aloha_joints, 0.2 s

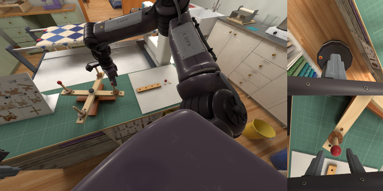R joints 117 31 -126 86 -70 24 58, 552 -206 210, 0 0 -100, 100 -10 0, 46. L joints 141 60 -129 127 -82 22 0, 385 265 263, 0 0 -100, 50 -86 0, 0. Torso joints 774. Base. Head -44 54. Camera 109 -50 655, 42 -41 -81, -69 -72 0
[2.453, 1.051, -2.249, 2.213, -1.426, 0.384, 0.005, 0.00, 2.048, 0.541, -2.194, 1.503, -1.229, 0.426, 1.007, 0.42, 0.774, 0.000, 0.000, 0.000, -0.764, 0.943]

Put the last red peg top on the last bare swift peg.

[2.453, 1.050, -2.248, 2.214, -1.427, 0.385, 0.006, 0.00, 2.116, 0.582, -2.233, 1.537, -1.241, 0.458, 0.928, 0.42, 0.774, 0.000, 0.000, 0.000, -0.763, 0.943]
